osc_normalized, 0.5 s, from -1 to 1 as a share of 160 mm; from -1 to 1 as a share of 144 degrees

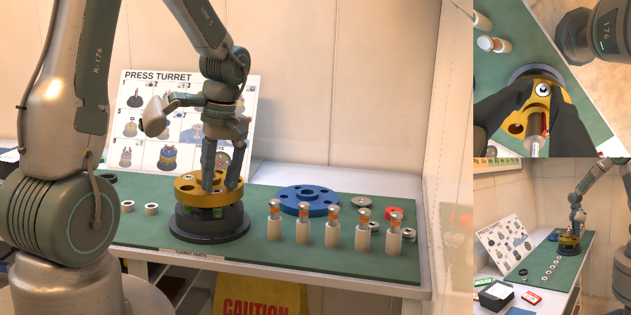R 433 33 131, -11 10 -99, -78 61 15, 34. Base. Camera -405 -563 556, 80 50 -34, 53 -85 -1

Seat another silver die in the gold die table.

[0.137, -0.188, 0.282, 0.000, 0.000, -0.024, 0.07, 0.000, 0.000, 0.000]
